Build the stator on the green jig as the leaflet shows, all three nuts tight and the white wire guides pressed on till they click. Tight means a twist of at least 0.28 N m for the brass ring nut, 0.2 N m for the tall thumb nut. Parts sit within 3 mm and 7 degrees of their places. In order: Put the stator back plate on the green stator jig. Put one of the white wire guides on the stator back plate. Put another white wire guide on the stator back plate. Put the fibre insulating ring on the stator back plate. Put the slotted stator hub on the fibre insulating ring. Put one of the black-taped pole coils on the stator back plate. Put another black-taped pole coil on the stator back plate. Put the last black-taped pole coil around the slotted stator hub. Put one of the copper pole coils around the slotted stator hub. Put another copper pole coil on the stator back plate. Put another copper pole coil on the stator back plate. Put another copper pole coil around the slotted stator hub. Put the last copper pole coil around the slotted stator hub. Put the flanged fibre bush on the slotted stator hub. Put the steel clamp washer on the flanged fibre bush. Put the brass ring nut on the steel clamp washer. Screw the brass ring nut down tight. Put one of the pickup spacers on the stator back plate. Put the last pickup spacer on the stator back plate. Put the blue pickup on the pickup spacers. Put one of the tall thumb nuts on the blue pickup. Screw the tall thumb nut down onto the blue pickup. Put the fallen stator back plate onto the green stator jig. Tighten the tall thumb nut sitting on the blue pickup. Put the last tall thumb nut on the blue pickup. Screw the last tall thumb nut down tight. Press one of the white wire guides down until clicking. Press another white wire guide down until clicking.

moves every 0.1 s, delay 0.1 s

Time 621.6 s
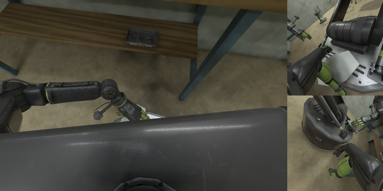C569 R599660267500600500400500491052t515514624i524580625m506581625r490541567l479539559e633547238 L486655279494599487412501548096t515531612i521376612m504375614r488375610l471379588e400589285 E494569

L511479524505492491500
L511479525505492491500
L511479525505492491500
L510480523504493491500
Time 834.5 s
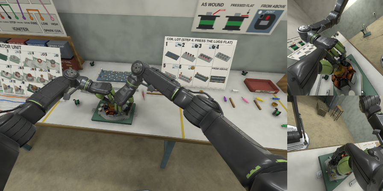C546 R479627348499600500421500438018t515527624i524560625m506561625r490540564l479539557e548582313 L463620357543590495410543511000t516453622i524449626m506453624r490458557l478458552e409579294 E494546

R501499500500527499500
R501498500499530501500r500500497l500500498
R501498500499517501500t504519494r499500497l500500498 Lt500492496i497509496m500503498
Rt503515496i498493498m500491496l500500498 Lt500494498i498506497m500502499
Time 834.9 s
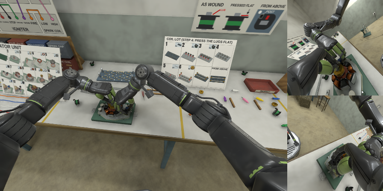C546 R479627347500600500406500466017t514528624i524560625m506561625r491540560l479540554e556587311 L463620357543590495410543510000t516453622i524449626m506453624r490458557l478458552e409579294 E494546

Rt503512497i498495498m500492497r500501497l500500498 Lt500493498
Ri498494498l500501498 Ll500500499
R501499500500510500500 Lt500497499i498504498m500501500
R501499500500527500500t501513497r499501499l500501499 Lt499499500m499500500r500500501l500501501
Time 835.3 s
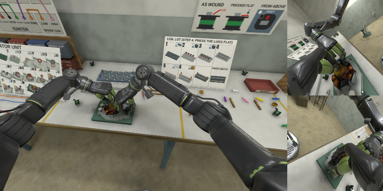C546 R479627347500600500405500469018t515527624i523560625m506561625r490541557l479541552e558587310 L463620357543590495410543511000t516452623i525449626m506453624r490458557l478458552e409579294 E494546

R501498499500529501500 Lr500501502l501501502
R501498499500515501500t501514496r500501499 Lt500497499m500501499
Rt502516495i499492497m500491496r500502499 Li498505498r500500501
Rt502518494m500490495 Lt501497498
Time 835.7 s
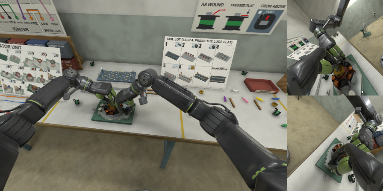C546 R479627348500600500400500499018t515528624i523560625m506561626r490542556l478541551e564591308 L463620357543590495410543511000t516452623i524449626m505452624r490459559l479459553e409579294 E494546

Rt502519494i498491497 Lt500496498
Rm499490495 Lt500495498i498506498m500502499r500500499l500500499
Lt501492497i498507497m500504498r500499498
Ll500499498
R501498499500501500500 Lt501494498m500503499
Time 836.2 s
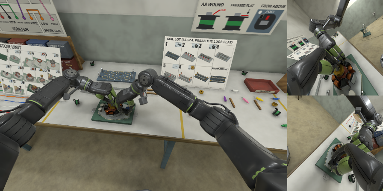C546 R479627348500600500400500499017t515528624i523560625m505560625r490543556l478541551e564591308 L463621357543590495410543511000t516452622i525450626m506452624r490458558l478459553e409579294 E494546

R501498500500514500500 Lt500496499i498505498m500502499
R501499500499530500500 Lt500497499i498504498
R501498500500527501500t502518495m500490496 Lt500499499i498503498m500501499r500501501l500501501
R501498500500512501500t501517495i499492497 Lt500498499r500501502l501501502
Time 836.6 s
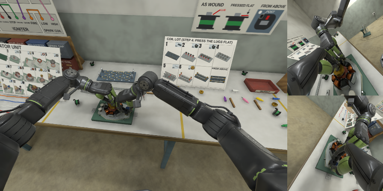C546 R479627348500600500404500526017t515528624i523560625m505560625r490543556l478541551e566593306 L463620357543590495410543511000t516453622i524450626m506452624r490457557l478458552e409579294 E494546

R501498499500503500500t501518495i499491497 Lt501495498i498505498m500503499
Lt501491497i498507497m500504498r500499499l500499500
Ll500499498
Lt500494498i498505498m500502499
R501498500500513500500 Lt500499500i498503499m500501500l501500500
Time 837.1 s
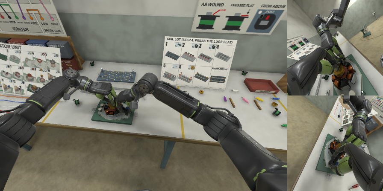C546 R479627348500600500405500532017t515528624i524560625m506561625r490543556l478541551e567594306 L463620357543590495410543511000t516452622i525450626m506452624r490457558l478459552e409579294 E494546

R500499500500530500500 Lr500501501l500501502
R500498500500527500500e498505497 Lt500497499i498505498m500501499r500501502
R500498499500512500500
R501498499500503500500t502516496i499493498 Lm500502499
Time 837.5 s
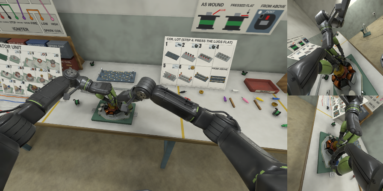C546 R479627348500600500419500559017t514528624i524560625m506561625r490543556l478541551e567596304 L463620357543590495410543511000t516453623i524449626m506452624r490458559l478459553e409579294 E494546

Rt503518494i498492497 Lt500496499r499500499
Rt503519494m500489495 Ll501500499
R501499499500512500500 Lt500497499
R500499500500529500500t502517495 Lt500499499i498504498m500501499
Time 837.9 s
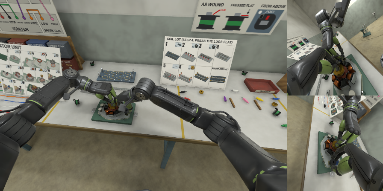C546 R479627348500600500421500561017t514528624i523560625m506561625r490543556l478541551e567596304 L463620357543590495410543511000t516452623i524449626m506452624r490458559l478459553e409579294 E494546

R500499500500527500500t501513497i499494498m500492496 Lr500500501l500500501
R500499499500512500500t502515496i499493498m500491496 Lt500497499i498505498m500502499
Rt502516496 Lt501493497i498507497m500503498
R501499499500500500500t502513497i499495499m500492497 Lr500499499l500499499
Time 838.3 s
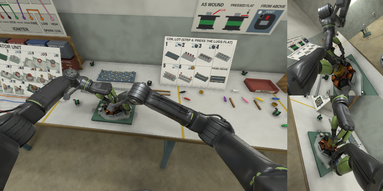C546 R479627348500600500444500583018t514527624i523560625m506561625r490543556l478541551e563599303 L463620357543590495410543511000t516453622i524449626m506452624r490458559l478460554e409579294 E494546

Ri499495498 Lt500495498i498506497
Lt501493497r500499498
Li498507497l501500499
R500500499
Lr500500499
Lt500494498i497505498
Rt503514496
hold
Rt503516496m499491496 Lt501493497i498507497m499504498
Li498507497
Rt501508498i500497499m500496498
